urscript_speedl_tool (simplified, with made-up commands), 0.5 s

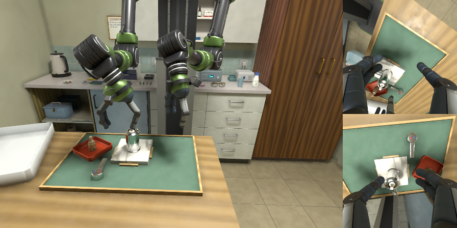R -165 303 558, -7 100 1, -100 -7 3, 67, tips 0 -42 145, 12 41 146, -12 42 147. L 23 289 599, -4 99 10, 40 10 -91, 75, tips 0 46 146, 12 -45 147, -12 -46 147. Base. Camera 1343, 1 43 91, 100 -2 0

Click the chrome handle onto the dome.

right: speedl(in_tool([0.132, 0.079, 0.103, 0.02, 0.01, 0.00]), a=5)
right: rq_move(118)
right: set_thumb([0.000, 0.000, 0.000])
right: set_index([0.000, -0.002, 0.002])
right: set_middle([0.000, 0.000, 0.000])
left: speedl(in_tool([-0.001, 0.001, 0.000, 0.00, 0.00, 0.00]), a=5)
left: rq_move(104)
left: set_thumb([0.000, 0.000, 0.000])
left: set_index([0.000, 0.000, 0.000])
left: set_middle([0.000, 0.000, 0.000])
set_base([0.000, 0.000, 0.000])
